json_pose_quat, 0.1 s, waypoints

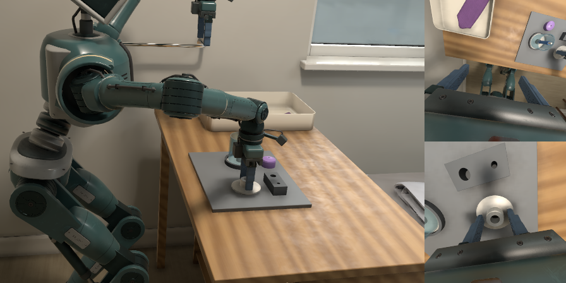R 468 -276 40, 0 0 -100, 0 -100 0, 52. L 395 132 352, 0 0 -100, 0 -100 0, 110. Base. Camera 88 -1515 691, 20 90 -39, 98 -18 7
{"right": {"position": [0.468, -0.276, 0.040], "rotation": [0.002, -1.000, 0.002, -0.002], "gripper": 0.052}, "left": {"position": [0.395, 0.132, 0.352], "rotation": [0.000, 1.000, 0.000, 0.001], "gripper": 0.110}, "base": [0.000, 0.000, 0.000]}

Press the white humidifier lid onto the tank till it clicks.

{"right": {"position": [0.468, -0.276, 0.041], "rotation": [0.000, -1.000, 0.000, 0.000], "gripper": 0.051}, "base": [0.001, 0.000, 0.000]}
